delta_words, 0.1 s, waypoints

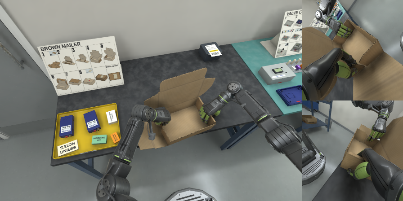R 305 826 395, -8 96 -28, -93 -18 -33, 5, tips 18 36 124, 21 55 125, 4 55 124, -12 55 122, -28 62 110. L 48 791 371, -5 99 16, -96 -1 -28, 0, tips 17 -35 124, 25 -50 125, 6 -49 125, -10 -43 56, -22 -42 51. Base. Camera 848, -1 84 54, 100 1 0

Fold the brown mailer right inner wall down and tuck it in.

R right 3 down 16 near 4 tipnear 2 cw 1 close 5t499516494i500494498m500498499r500496498l501500500 L right 1 up 3 away 1 cw 1 open 26t499515499i499483500m500479500r500501503l500500502 B500500500
